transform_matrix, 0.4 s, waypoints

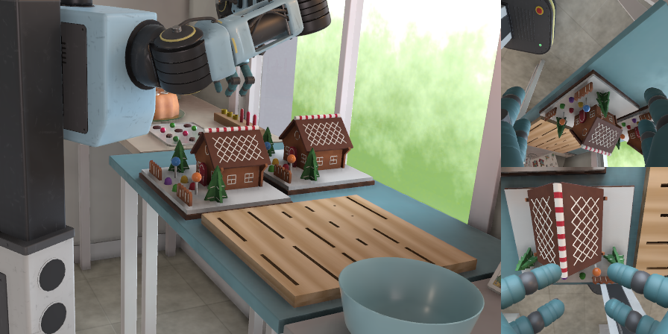R 476 -63 1070, 2 0 -100, -50 -86 -1, 36, tips 19 -26 111, 19 26 111, -19 26 111, -19 -26 111. L 383 309 1044, 11 -43 -90, 97 23 1, 112, tips 19 66 131, 19 -66 131, -19 -66 131, -19 66 131. Base. Camera -783 -903 1352, 82 50 -29, 54 -84 6
right matrix: 0.863 -0.505 0.016 0.476 -0.505 -0.863 -0.003 -0.063 0.015 -0.006 -1.000 1.070; gripper: 0.036; thumb: 0.019 -0.026 0.111; index: 0.019 0.026 0.111; middle: -0.019 0.026 0.111; ring: -0.019 -0.026 0.111
left matrix: -0.203 0.973 0.106 0.383 0.873 0.229 -0.431 0.309 -0.444 0.005 -0.896 1.044; gripper: 0.112; thumb: 0.019 0.066 0.131; index: 0.019 -0.066 0.131; middle: -0.019 -0.066 0.131; ring: -0.019 0.066 0.131
base: 0.000 0.000 0.000

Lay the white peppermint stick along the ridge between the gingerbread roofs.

right matrix: 0.866 -0.500 -0.001 0.440 -0.500 -0.866 -0.005 -0.080 0.002 0.005 -1.000 1.074; thumb: 0.019 -0.027 0.111; index: 0.019 0.027 0.111; middle: -0.019 0.027 0.111; ring: -0.019 -0.027 0.111
left matrix: -0.194 0.975 0.108 0.384 0.870 0.222 -0.441 0.309 -0.454 0.008 -0.891 1.044
